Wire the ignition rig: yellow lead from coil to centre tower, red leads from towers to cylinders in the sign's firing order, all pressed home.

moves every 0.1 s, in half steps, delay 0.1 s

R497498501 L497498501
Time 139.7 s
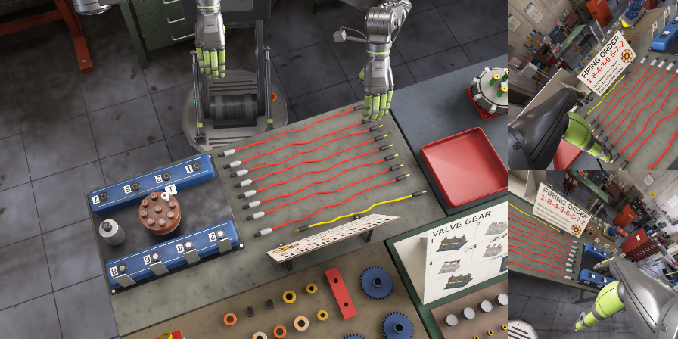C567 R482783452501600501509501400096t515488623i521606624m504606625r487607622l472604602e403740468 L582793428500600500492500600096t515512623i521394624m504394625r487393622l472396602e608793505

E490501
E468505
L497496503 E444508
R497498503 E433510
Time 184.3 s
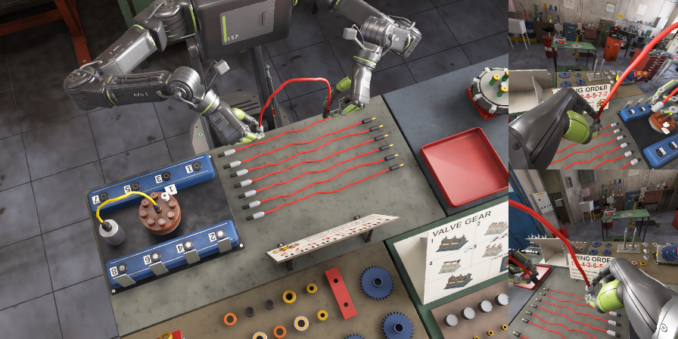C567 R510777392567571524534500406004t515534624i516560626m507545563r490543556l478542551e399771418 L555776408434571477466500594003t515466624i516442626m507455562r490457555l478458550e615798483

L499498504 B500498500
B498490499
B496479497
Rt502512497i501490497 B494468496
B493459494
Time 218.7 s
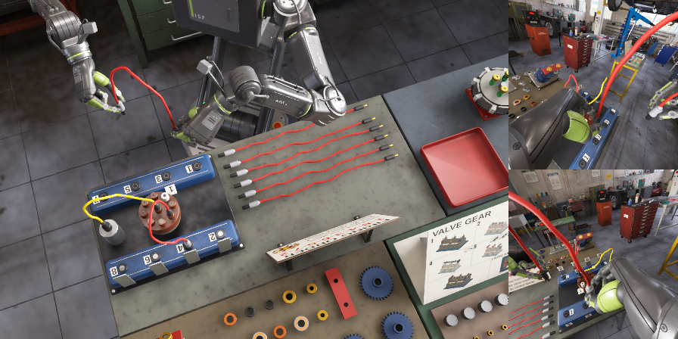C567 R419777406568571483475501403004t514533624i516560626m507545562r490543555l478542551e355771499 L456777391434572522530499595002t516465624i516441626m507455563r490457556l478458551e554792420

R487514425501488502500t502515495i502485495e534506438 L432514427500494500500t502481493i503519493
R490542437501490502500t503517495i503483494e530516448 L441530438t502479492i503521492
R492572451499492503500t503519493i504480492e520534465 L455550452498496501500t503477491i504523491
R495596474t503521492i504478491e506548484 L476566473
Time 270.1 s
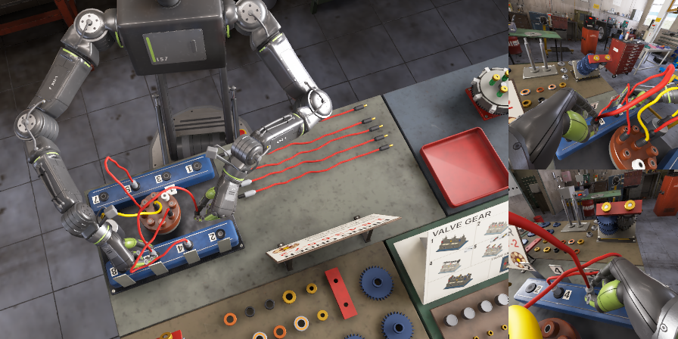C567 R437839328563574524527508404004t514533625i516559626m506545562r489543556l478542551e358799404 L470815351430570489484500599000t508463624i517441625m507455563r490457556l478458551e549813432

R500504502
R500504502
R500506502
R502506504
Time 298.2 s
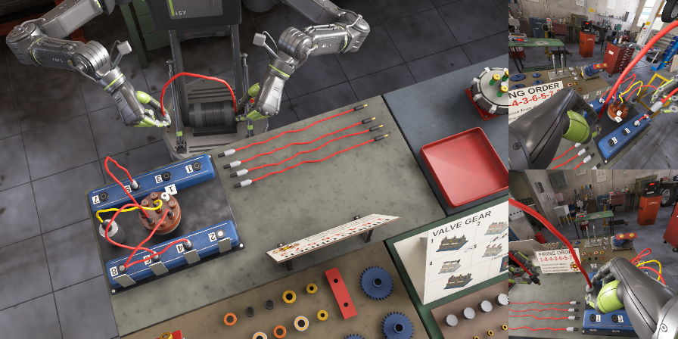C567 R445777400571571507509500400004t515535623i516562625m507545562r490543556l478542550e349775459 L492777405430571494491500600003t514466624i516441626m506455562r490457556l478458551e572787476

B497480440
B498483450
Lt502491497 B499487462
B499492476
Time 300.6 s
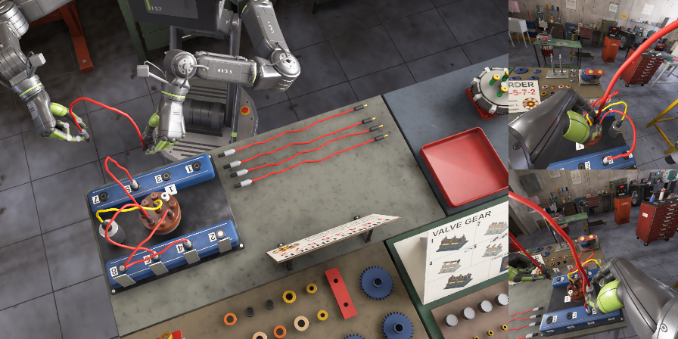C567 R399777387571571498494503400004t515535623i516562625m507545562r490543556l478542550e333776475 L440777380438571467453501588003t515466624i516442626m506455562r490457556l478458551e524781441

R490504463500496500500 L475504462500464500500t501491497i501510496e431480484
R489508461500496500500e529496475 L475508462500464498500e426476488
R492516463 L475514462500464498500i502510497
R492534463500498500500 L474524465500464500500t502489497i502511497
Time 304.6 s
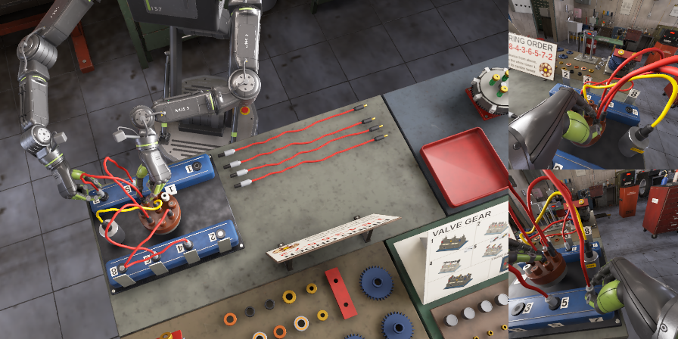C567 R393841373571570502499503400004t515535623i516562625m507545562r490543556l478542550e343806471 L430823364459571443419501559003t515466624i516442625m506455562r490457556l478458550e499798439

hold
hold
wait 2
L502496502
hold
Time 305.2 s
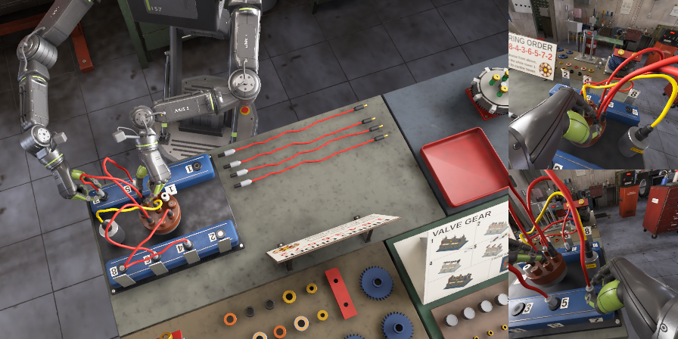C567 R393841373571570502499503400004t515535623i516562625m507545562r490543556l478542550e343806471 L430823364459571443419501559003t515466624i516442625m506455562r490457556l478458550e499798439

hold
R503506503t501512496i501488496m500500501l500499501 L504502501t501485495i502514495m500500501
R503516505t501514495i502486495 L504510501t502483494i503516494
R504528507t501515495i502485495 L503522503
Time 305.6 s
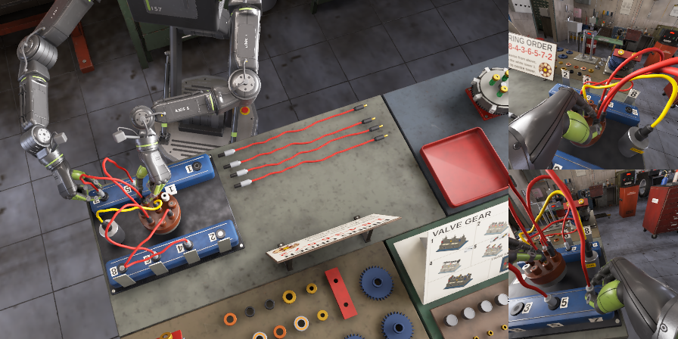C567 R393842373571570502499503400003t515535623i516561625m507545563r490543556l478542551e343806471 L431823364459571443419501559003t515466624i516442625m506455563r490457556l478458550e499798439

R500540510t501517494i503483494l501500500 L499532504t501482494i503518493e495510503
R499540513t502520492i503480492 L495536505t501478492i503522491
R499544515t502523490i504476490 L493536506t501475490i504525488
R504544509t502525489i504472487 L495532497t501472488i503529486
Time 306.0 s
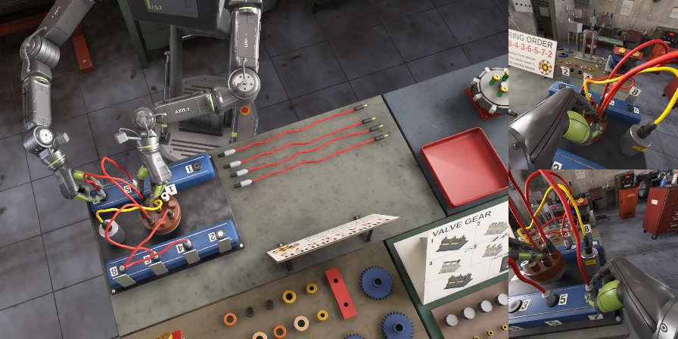C567 R393845374572569500499501400002t517537623i517562625m507545563r490543556l478542551e344808472 L431827364459570441419502558002t519465623i522442626m506455563r490457556l478458550e498800439

R507542503t502527488i506467485 L495528487t498470486i499533482m500500499
R502534498t502529485i507464482 L504532491t501467483i503535480
R497534495t502529485 L509534494
R492534500 L508534500i506535480
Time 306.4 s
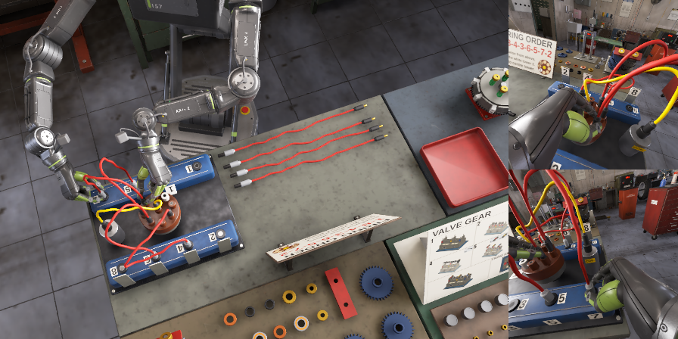C567 R393846374572569500499501400001t518538623i517562625m507545563r490543556l478542551e346810472 L430827364458569441419502559001t517464623i517442625m506455562r490457556l478458550e498801439

R489534506 L505534505
R494534510 L501534504505498497500
R498530511 L498530500
R503512505e494492499 L500514498
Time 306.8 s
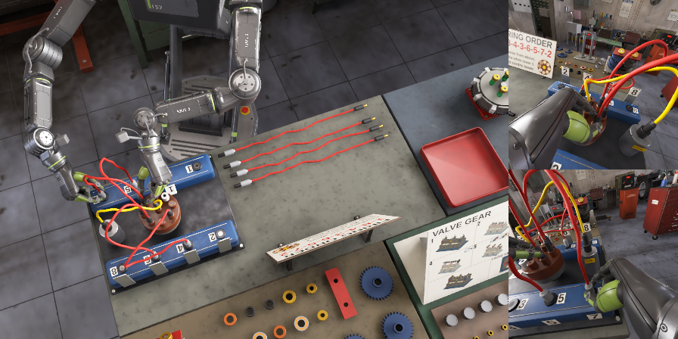C567 R393846374572569500499501400001t519537623i517562625m507545563r490543556l478542551e345810472 L430827364459569441419502559001t518464623i517442625m506455562r490457556l478458550e499801439

R504496499 L503498497
R504494499 L504496499
Rt503531484
R503496503i506467483
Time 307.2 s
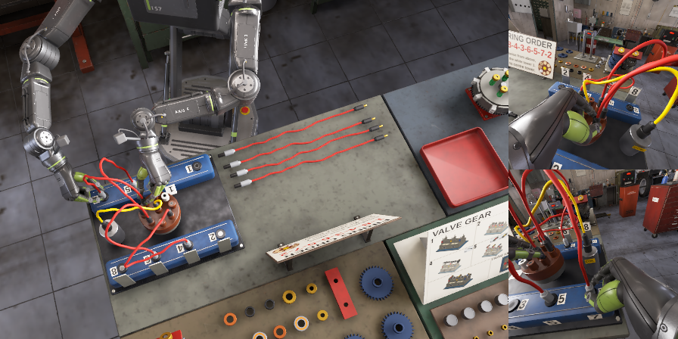C567 R393846374571570502499503400002t517536623i516561625m507545563r490543556l478542551e344808471 L430826364460571442419502559001t516464623i516442625m506455562r490457556l478458550e498800439

Rt503529486i505470485m500500499 L504500501
Rt502520492i503479492 Lt503474489i505527487
Rt501507498i501493498m499500500 Lt501491497i501510497
Rt500499500i500501500m500500501 Lt500501500i500499500
Rt501497500i501503500 Lt500503500i500497500
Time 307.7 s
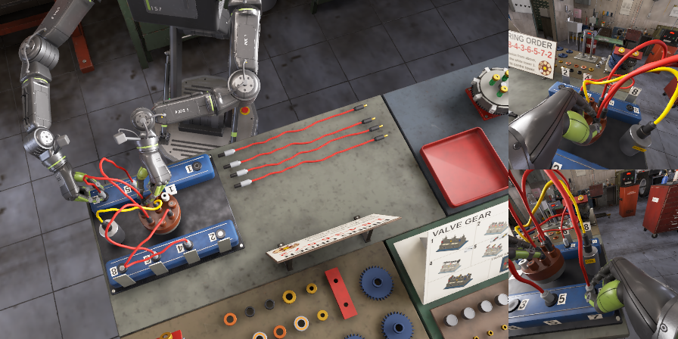C567 R393846374571570502499503400003t516536623i515562625m507545563r490543556l478542551e344808472 L430826364460571442419502559003t516465623i516441625m506455562r490457556l478458550e498800439

Rt500497500 Lt500504500i500495500
hold
Rt500499500i500501500 Li500498500
Rt499497500i499500500m500499503r500499502l500499501
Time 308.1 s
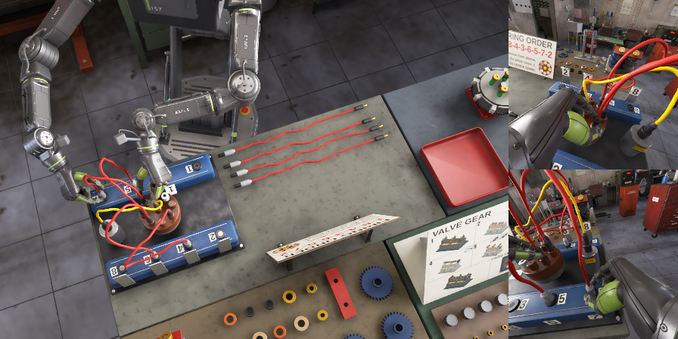C567 R393846374571570502499503400007t517533623i516565625m507545563r490543556l478542551e344808472 L430827364460571442419502559008t516470624i516438625m506455562r490457556l478458550e498800439

Rt499496501i499500500m500498507r500498506l501498505 Li499498500
R502494502i499500500m499498508r500499504l500499504 L502496502
R497488503r500497504l500499503 L505488505e502490498
R472468504496500501500t499499500m499500504r500498504l500500502 L520462526e526480496
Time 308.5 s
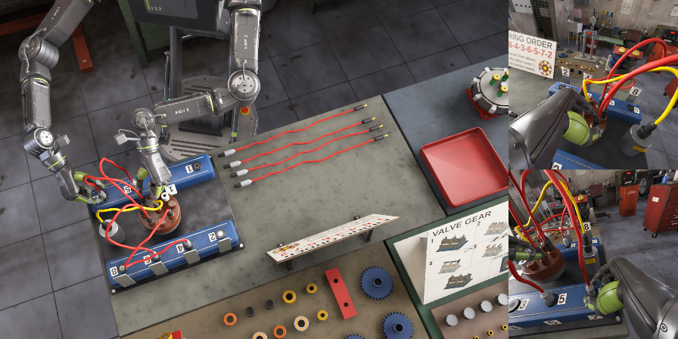C567 R393845374571570502499503400010t516529624i515565625m507543570r490541560l478540555e344807472 L430826364460571442419502559009t516470623i515437625m506455562r490457556l478458550e498800439

R450444507494500501500t499499500i500501500 L532432544m500500501r500501501l500500501e542474497
R454420512494500501500l501500502 L528408535500502500500t500501500m500501505r500502504l500501503e532464495
R473404516497500503500m500501502r500500502 L518396515502504498500m500503506l501503504e513452493
R490400519501502512500l500500502 L530412508506514489500t500501501m500501505r500502507l500501504e528448496
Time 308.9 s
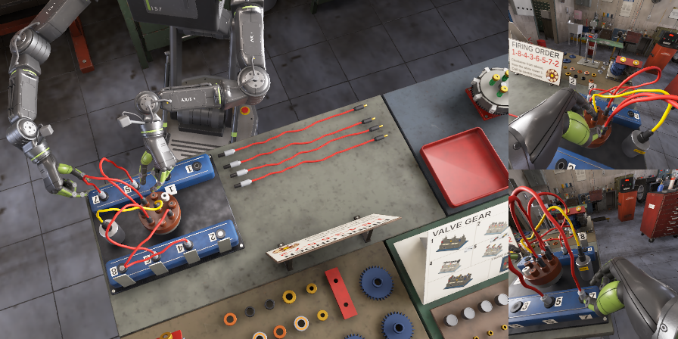C567 R385832375571571499499500400012t515528624i515566625m506543573r490539564l478540557e339803474 L435811370460571442419502559010t516470623i515436625m507456565r490458558l478459552e505794438

R503400522502502520500r500501501l500500502 L552432511510524479500r500501505l500501503
R516402525502502528500r500501501 L566448512511528477500m500500502r500500504l500500502
R522410528503502534500 L567460514511528477500m500500502r500500502l501500502
R524418527503502534500l501499501 L565466514511528477500m500500502r500500502
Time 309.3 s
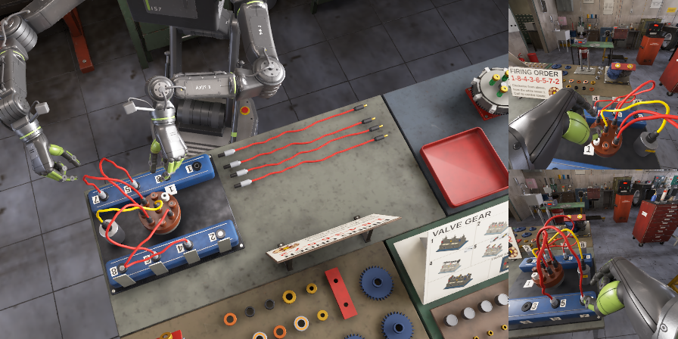C567 R385812379558581499498500400012t515528624i515566625m506544574r490540566l478540559e334790475 L446799372462581455431508572010t515471624i515435625m507457569r490460564l478461556e515785439

R524426525503502534500 L562468513511528475500m500500502r500500502l500500502
R530430526503504534500 L562470513511528475500m500500502l500500502
R539434526502504536500e532432479 L562472513511528477500m500500502e553472519
R547438527502502536500e538434477 L563472515511528477500m500500502
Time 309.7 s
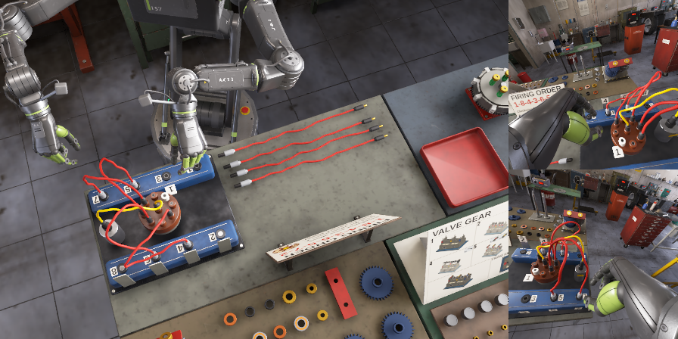C567 R389797384536593500495502400012t515528624i515566625m506544574r490540566l479539560e336777472 L459793376469590469449512585010t515471624i515435625m507457571r490460566l478461558e527779442

R555442527501502534500e549434473 L563474515511528475500m500500502l501500501
R561448527501502534500 L561474515511530475500m499500502
R565452527501502534500 L561474515511530475500
R568454528499502535500 L560474513511528475500m500499501
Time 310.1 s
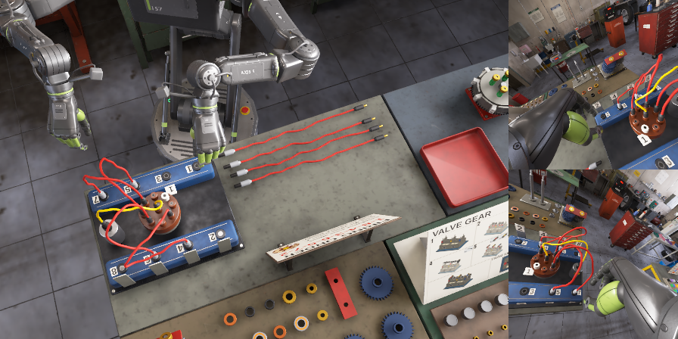C567 R400786389510599500493501400012t515528624i515566625m506544574r490540566l479539560e345762468 L473788379481597483471511595010t515471624i515435625m506457573r490460566l479461559e536774447

R563458527499502533500 L558476514511528475500m500499501
R541474518500502520500 L559476516511528477500
R514490507502500508500 L557474516511528477500
L556474514511528475500
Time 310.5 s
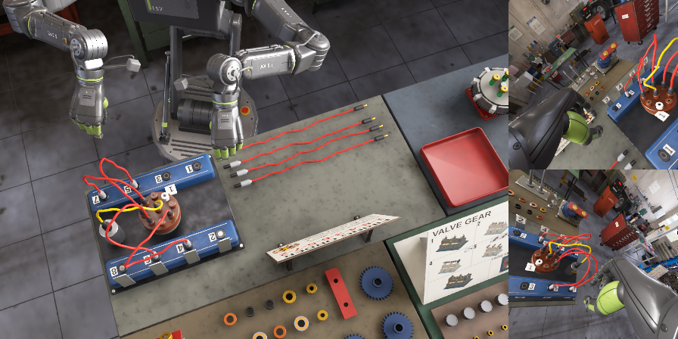C567 R411779393491600500491500400012t515528624i515566625m506544574r490540566l479539560e358752464 L487783382495600494493506600010t515471624i515435625m506456574r490460566l479461559e542770451

L551476516509526476500
L531486512507516484500
hold
hold
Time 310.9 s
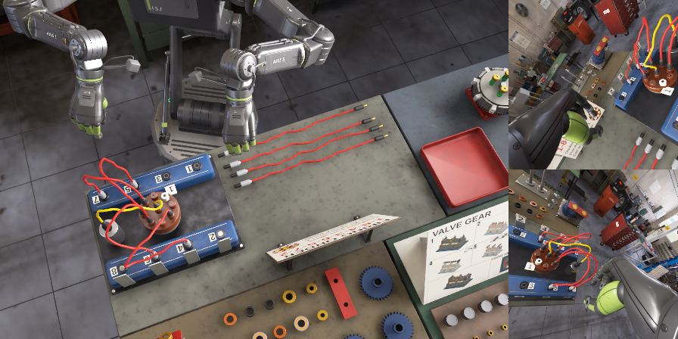C567 R411779393491600501492500400012t515528624i515566625m506544574r490540566l479539560e359752464 L496780385509600499508500600010t515471624i515435625m506456574r490460566l479461559e546768454

hold
hold
hold
R495498503 L497496503
R493500504 L493496504
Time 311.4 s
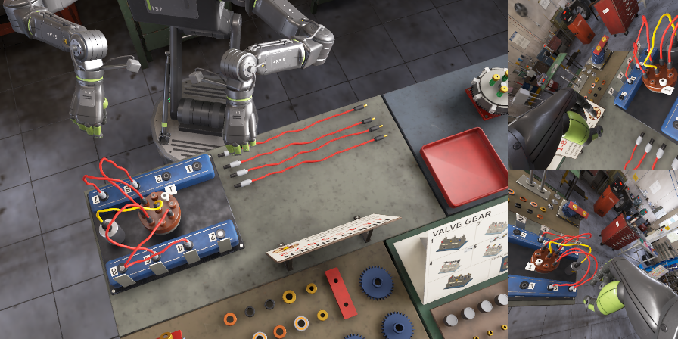C567 R411779393491600501492500400012t515528624i515566625m506544574r490540566l479539560e359752464 L496780385509600500508500600010t515471624i515435625m506456574r490460566l479461559e545768454

hold
hold
hold
hold
B499502504
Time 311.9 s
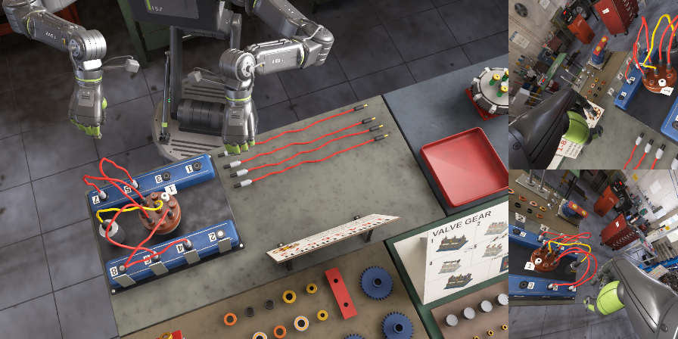C567 R410779393491600501492500400012t515528624i515566625m506544574r490540566l479539560e358753464 L496780385509600500508500600010t515471624i515435625m506456574r490460566l479461559e545768454

B498509516
L501498504 B496518532
B494526547
B492532559
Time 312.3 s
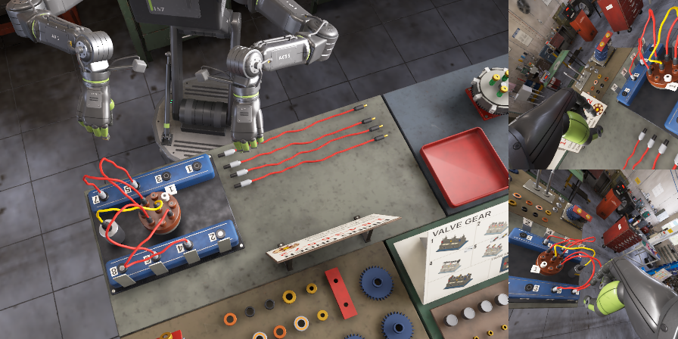C567 R418780392492600500496500400012t515528624i515566625m506544574r490540566l479539560e365753460 L504779387510600500504500600010t515471624i515435625m506456574r490460566l479461559e552768459

B490537567
B489539571
B489538570
B490536568
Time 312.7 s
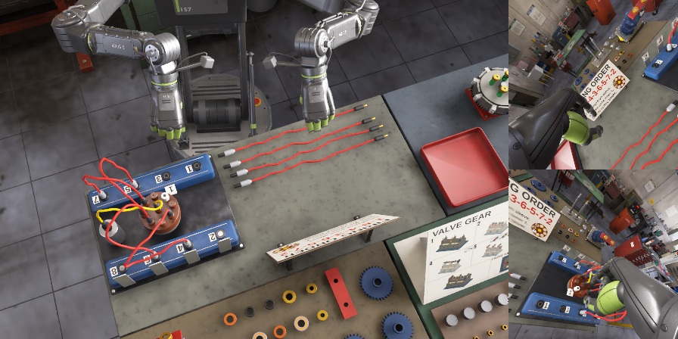C567 R464779392491600499516500401012t515528624i515566625m506544574r490540566l479539560e396752449 L549780404508600502484500599010t515471624i515435625m506456574r490460566l479461559e580768483

B491531560
B493526548
B495519534
B498510519
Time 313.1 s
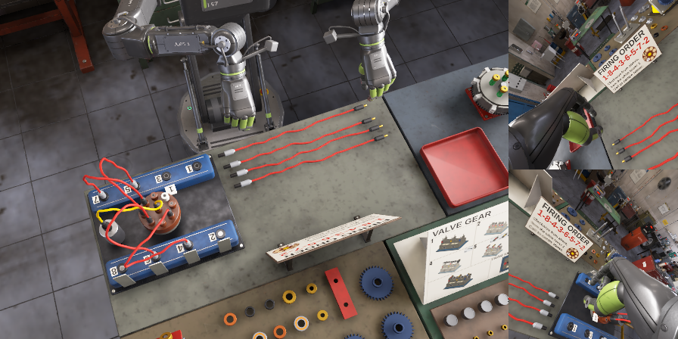C567 R503779401491600497533500406012t515528624i515566625m506544574r490540566l479539560e426753444 L585780428508600503467500594010t515471624i515435625m506456574r490460566l479461559e601768510

hold
hold
hold
hold
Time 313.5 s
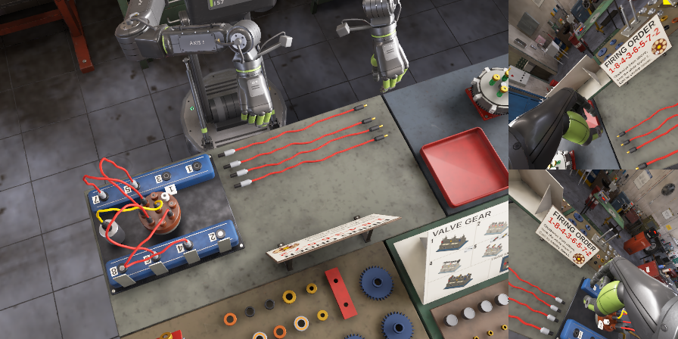C567 R509779402492600497536500407012t515528624i515566625m506544574r490540566l479539560e431753443 L590780432508600503464500593010t515471624i515435625m506456574r490460566l479461559e604768515

hold
hold
hold
hold
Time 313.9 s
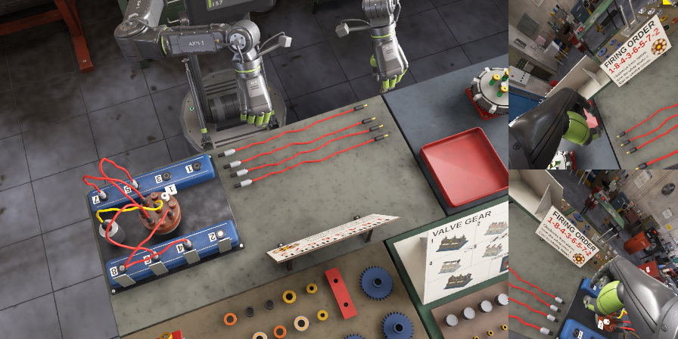C567 R510779402492600497536500407012t515528624i515566625m506544574r490540566l479539560e432753443 L590780432508600503464500593010t515471624i515435625m506456574r490460566l479461559e604768516

hold
hold
R495542497495500511500t500498500i500501500 L507538504505500489500t500502500i500498500
R494584492490500522500 L516580504508500477500
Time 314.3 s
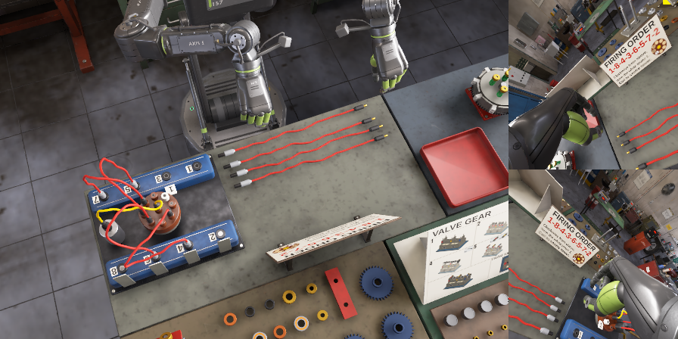C567 R509779402492600497536500407012t515528624i515566625m506544574r490540566l479539560e432753443 L590780432508600503464500593010t515471624i515435625m506456574r490460566l479461559e604768516

R493606488490500526500 L520600501510500474500
R491604486490500526500e519534490 L520596501510500474500
R489604485490500526500e525534492 L518596502510500474500
R489602487490500526500e529540492 L516596502510500474500
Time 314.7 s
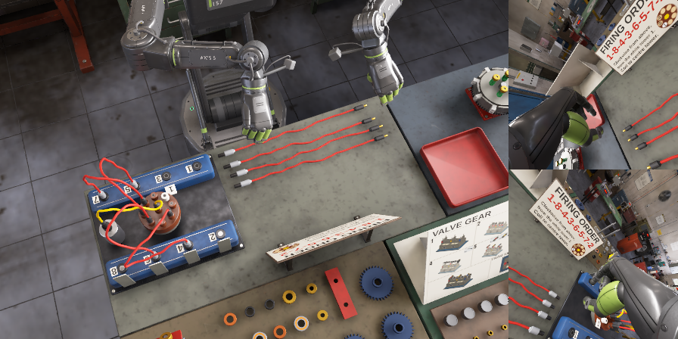C567 R508800399474596490536500407015t515526624i516567625m506544575r490540566l479539560e435760441 L595799432525596511463499593013t515473624i515434625m506456574r490460566l479461559e606775517

R488602489490500526500e534544494 L516596502510500474500
R491602487490500526500e538544497 L518598502510500474500
R491604486490500526500e539546499 L518598502511500472500
R489604485490500526500e541552502 L518598502508498473500
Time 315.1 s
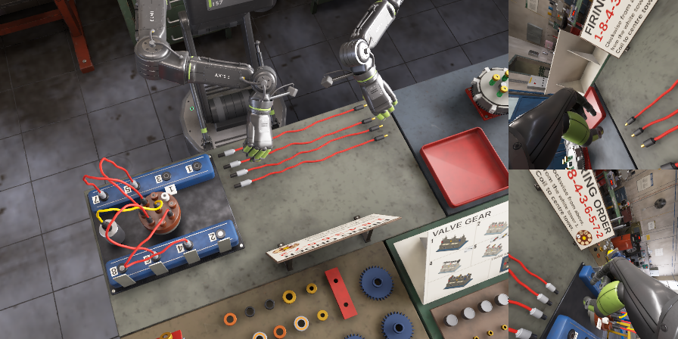C567 R505822396456588483537500407015t515526624i516567625m506544575r490540566l479539560e441768440 L601820433543588518463499593013t515473624i515434625m506456574r490460566l479461559e605782515

R489600487488500524500e549556503 L518596502508498473500
R491594487489500522500e546558507 L516590502510500476500
R492582490491500520500e545552511 L514576501509500480500e487522485
R491568494494500517500 L510564502506500483500e484528482
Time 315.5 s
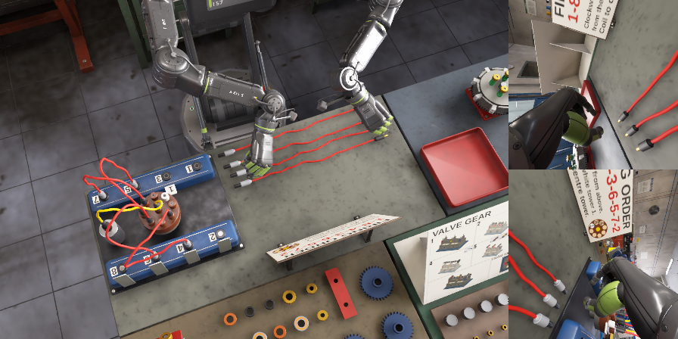C567 R503844393440577476537500407015t515526624i516567625m506544575r490540566l479539560e450779441 L606840433559577525462500592013t515473624i515434625m506456574r490460566l479461559e603790511

R495534497496500509500 L506534501503500488500e488522489
R496510499 Le495506495
hold
hold
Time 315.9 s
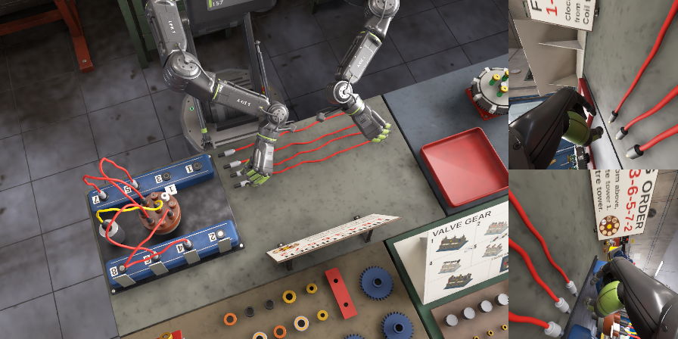C567 R502853392434571474537500407015t515526624i516567625m506544575r490540566l479539560e455785442 L608850433566571527462500592013t515473624i515434625m506456574r490460566l479461559e600794509

hold
hold
hold
L500496502
L500496502
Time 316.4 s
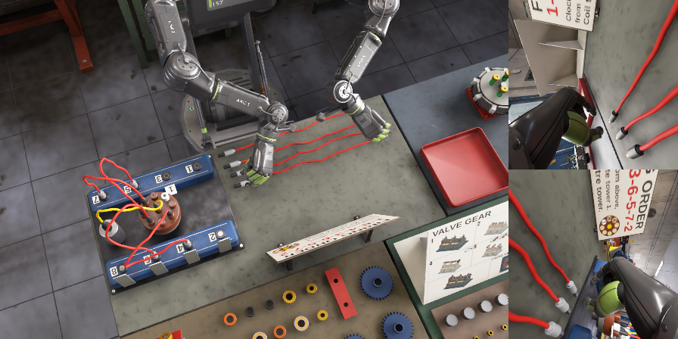C567 R502853392434571474537500407015t515526624i516567625m506544575r490540566l479539560e455785442 L608849433565571527462500592013t515473624i515434625m506456574r490460566l479461559e600793509

hold
hold
R501522504500502500500 L494520499
R503544505 L493542496
R503550505 L493550496
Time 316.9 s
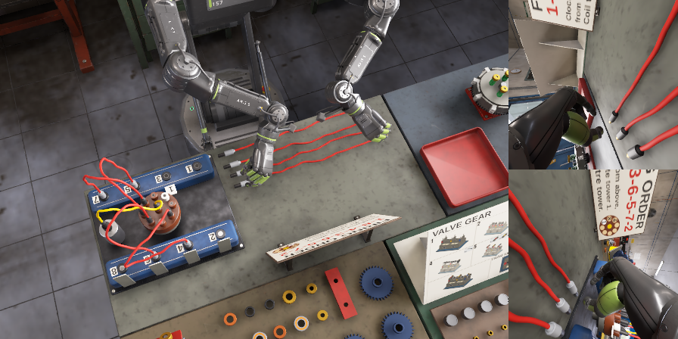C567 R502855392434571475536500407015t515526624i516567625m506544575r490540566l479539560e456786442 L608851433565571527462500592013t515473624i515434625m506456574r490460566l479461559e600794509

R500540502498502500500 L494540499
R498528501 L496528501
R498520501 L495520503
R497510503
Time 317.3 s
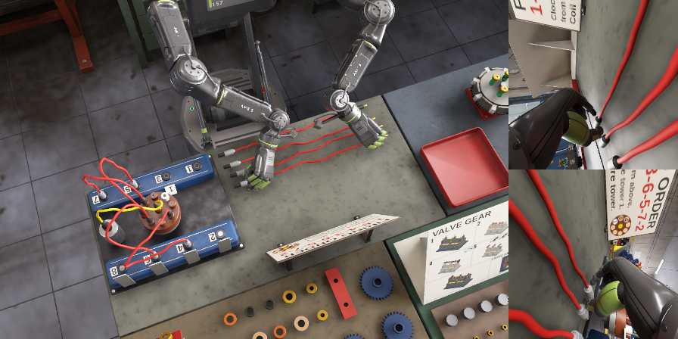C567 R503864393434571475535500406015t515526624i516567625m506544575r490540566l479539560e459793444 L607860432565571527462500592013t515473624i515434625m506456574r490460566l479461559e598799507

Ri500501500 L497506503
Lt501501500
Rt502499501
Rt502504501i500496501 Lt501495500i500505500
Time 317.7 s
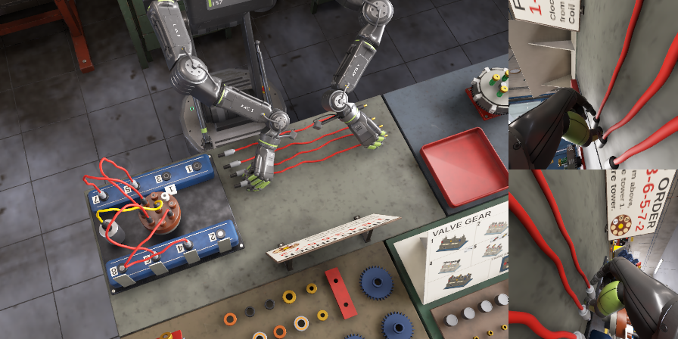C567 R503865393434570475535499406015t513527624i515568625m506544575r490540566l479539560e459794445 L607861432566570527462501592013t514473624i515433625m506456575r490460566l479461559e597800507

R498504501 L498502501t501495500
R496500501t502505500i500495500 L498500501i501505500
Rt502507500i501492500 Lt501496500i501507500
Ri501491499 Lt501496500i501507500
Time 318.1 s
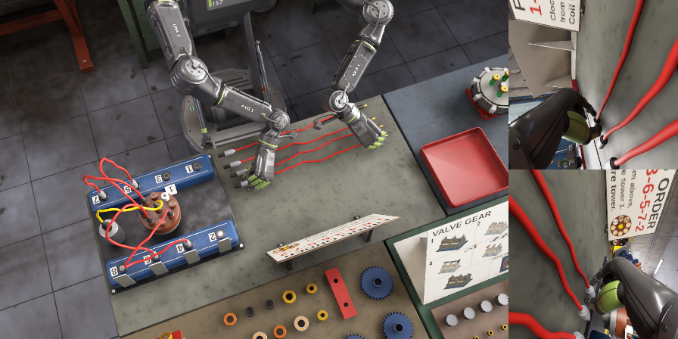C567 R503865393434570475535499406010t513530625i515566626m506544575r490540566l479539560e459794445 L607860431566570527462501592008t515468624i515435626m506456574r490460566l479461559e597800507

Rt501506500 Li501507499
Rt501506500i501490499 Lt500496500i501509499
Rt501505498i501492498m500500499l500500499 Lt500501500i501509499
R497502503t502509497i502488496m500500497r500500497l500500498 Lt500497499i501507498m500500499
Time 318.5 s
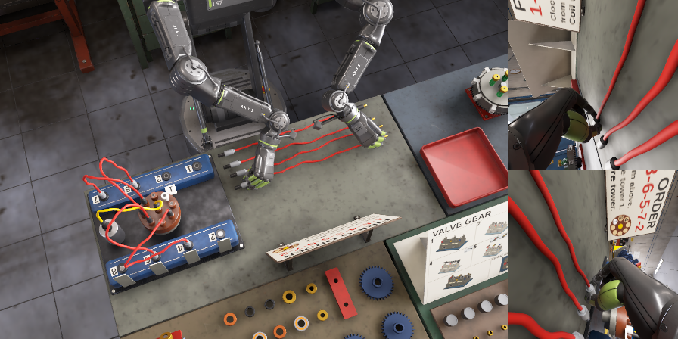C567 R503864392434571475535499406004t514534625i515562627m506544575r490540566l479539560e459794444 L607860431566571526462501593003t515466625i515439627m506456574r490460566l479461559e598800507

Rt502511496i502486495l501500497 Lt501492497i502511496m500500497r500500497l500500498
Rm500500497r500500497 L499502506t501488496i502511495
R495494505503500497500t502514496i503484495m500500497r500500497l501501497 L497494505501500504500t501487496i502513495m500500497r500500497l500500497
R486458507508500485500t502521492i504477491m500500497r500500497 L486454505497500514500t502481493i504520492m500500497r500500497
